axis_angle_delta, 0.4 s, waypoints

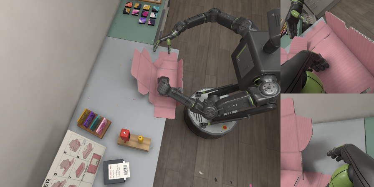R 562 -219 909, 17 77 -61, 98 -19 4, 96, tips 15 -7 124, 21 102 125, 4 105 125, -13 103 122, -28 102 104. L 558 58 867, 0 -1 -100, 17 99 -1, 66, tips 16 -3 124, 20 -83 125, 4 -85 125, -12 -89 121, -28 -91 109. Base. Camera 717 649 2025, 1 -43 -90, -100 1 -1

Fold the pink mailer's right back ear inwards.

right position: 0.9 0.4 -0.1; rotation: -0.92 0.37 0.12 19.1; gripper: 8.0; thumb: 0.0 0.5 0.0; index: 0.0 -1.0 0.0; middle: 0.0 -1.1 0.0; ring: 0.0 -1.0 0.0; little: 0.0 -0.5 0.3
left position: -0.2 -0.1 -1.2; rotation: 0.75 0.55 -0.37 0.8; gripper: 6.7; thumb: -0.1 -0.4 0.0; index: 0.1 -0.4 0.0; middle: 0.1 -0.3 0.0; ring: 0.0 0.0 0.0; little: 0.0 0.0 0.1
base: 0.0 0.0 0.0
